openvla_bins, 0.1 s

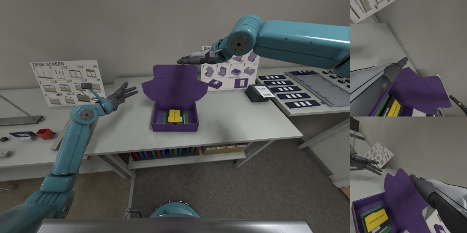R 66 -153 481, -23 63 74, -45 -75 50, 30, tips 56 104 74, 27 143 97, 4 153 102. L -161 -116 520, 93 -33 16, 26 29 -92, 28, tips 57 -103 74, 26 -141 101, 4 -153 102. Base. Head 0 50. Camera 559, 0 -64 -77

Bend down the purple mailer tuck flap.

124 125 137 128 128 128 79 128 128 128 128 128 128 128 128 128 129 122 133 128 128 128 76 128 128 128 128 128 128 128 128 128 128 128 128 128 128
